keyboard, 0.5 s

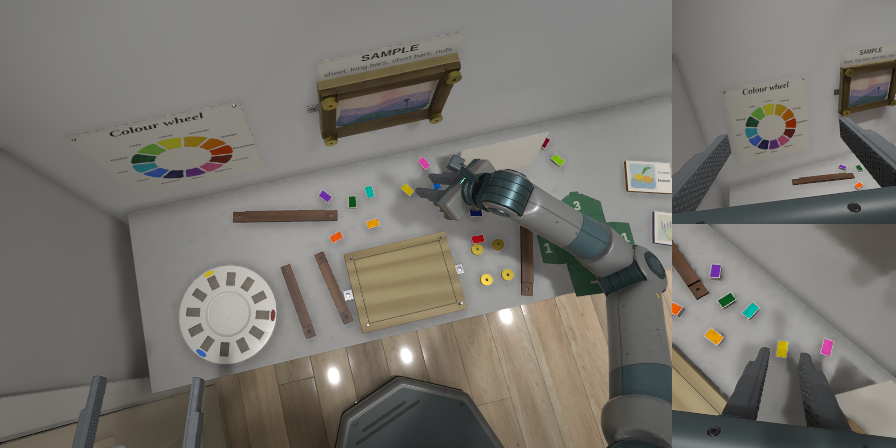R 206 1076 357, -37 86 34, 68 0 73, 34. L -260 730 -48, 2 21 98, 100 -6 -1, 128. Base. Camera 2000, 0 97 24, 100 0 0

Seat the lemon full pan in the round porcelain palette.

R> a23 f58 w21 e1
